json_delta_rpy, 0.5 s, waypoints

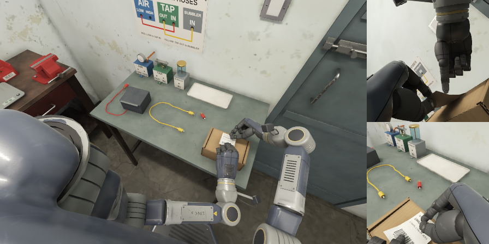R 500 -1 113, -30 56 -77, 88 47 0, 0, tips 15 40 124, 17 52 126, 7 44 68, -10 41 60, -21 40 55. L 442 6 111, 82 35 -45, -44 -10 -89, 0, tips 15 -41 123, 17 -52 126, 7 -44 64, -10 -42 58, -22 -41 52. Base. Head 26 55. Camera 98 31 706, 52 25 -82, 44 -90 0

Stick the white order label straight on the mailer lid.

{"right": {"position": {"x": 0.4, "y": 6.7, "z": -25.1}, "rotation": {"roll": 0.0, "pitch": -0.1, "yaw": -0.1}, "thumb": {"thumb_x": 0.5, "thumb_y": 3.8, "thumb_z": -1.1}, "index": {"index_x": 0.6, "index_y": -3.9, "index_z": -1.5}, "middle": {"middle_x": 0.0, "middle_y": 0.0, "middle_z": 0.6}, "ring": {"ring_x": 0.7, "ring_y": -0.7, "ring_z": 0.4}, "little": {"little_x": 0.5, "little_y": 0.0, "little_z": -0.2}}, "left": {"position": {"x": -2.2, "y": 0.0, "z": -4.8}, "rotation": {"roll": 0.4, "pitch": 0.2, "yaw": -0.2}, "thumb": {"thumb_x": 0.9, "thumb_y": -5.7, "thumb_z": -1.9}, "index": {"index_x": 0.6, "index_y": 5.2, "index_z": -1.9}, "middle": {"middle_x": 0.0, "middle_y": 0.0, "middle_z": -0.1}, "ring": {"ring_x": -0.2, "ring_y": 0.6, "ring_z": -0.2}, "little": {"little_x": 0.3, "little_y": 0.0, "little_z": -0.1}}, "base": {"forward": 0.1, "left": 0.2, "turn_left": 0.0}}
